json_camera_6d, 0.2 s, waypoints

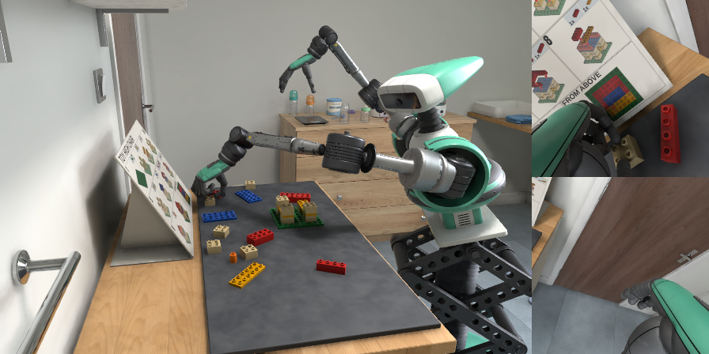R 120 -328 1575, 1 94 33, -99 -5 16, 96, tips 15 -12 123, 21 106 124, 4 106 125, -13 107 122, -28 104 102. L -173 70 1296, 0 95 32, 99 -6 15, 12, tips 17 -28 107, 18 -65 108, 7 -44 75, -10 -40 66, -21 -39 59. Base. Camera 513, -1 -95 -32
{"right": {"position": [0.120, -0.328, 1.575], "rotation": [-0.163, 0.326, -0.931, -0.987, -0.048, 0.156], "gripper": 0.096, "thumb": [0.015, -0.012, 0.123], "index": [0.021, 0.106, 0.124], "middle": [0.004, 0.106, 0.125], "ring": [-0.013, 0.107, 0.122], "little": [-0.028, 0.104, 0.102]}, "left": {"position": [-0.173, 0.070, 1.296], "rotation": [-0.160, -0.318, 0.934, 0.987, -0.055, 0.151], "gripper": 0.012, "thumb": [0.017, -0.028, 0.107], "index": [0.018, -0.065, 0.108], "middle": [0.007, -0.044, 0.075], "ring": [-0.010, -0.040, 0.066], "little": [-0.021, -0.039, 0.059]}, "base": [0.000, 0.000, 0.000]}

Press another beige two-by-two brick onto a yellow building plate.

{"right": {"position": [0.120, -0.328, 1.575], "rotation": [-0.163, 0.326, -0.931, -0.987, -0.048, 0.156], "gripper": 0.096, "thumb": [0.015, -0.012, 0.123], "index": [0.021, 0.106, 0.124], "middle": [0.004, 0.106, 0.125], "ring": [-0.013, 0.107, 0.122], "little": [-0.028, 0.104, 0.102]}, "left": {"position": [-0.172, 0.071, 1.297], "rotation": [-0.160, -0.317, 0.935, 0.987, -0.056, 0.150], "gripper": 0.012, "thumb": [0.017, -0.028, 0.107], "index": [0.018, -0.065, 0.107], "middle": [0.007, -0.044, 0.074], "ring": [-0.010, -0.040, 0.065], "little": [-0.021, -0.039, 0.059]}, "base": [0.000, 0.000, 0.000]}
